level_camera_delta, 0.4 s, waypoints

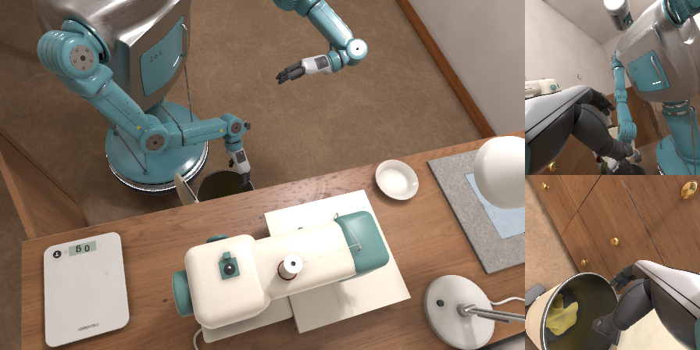R 17 1179 572, -20 98 -4, 53 8 -84, 70, tips 15 4 125, 21 89 125, 4 89 125. L 164 845 763, -67 74 1, 61 54 57, 70, tips 15 -4 124, 21 -89 125, 4 -89 125. Camera 1653, 9 90 43, 100 -10 0

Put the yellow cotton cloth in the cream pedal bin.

R512462511494504507499t500500500m500500500 L500500500500500500499t500500500i500500500m500499500
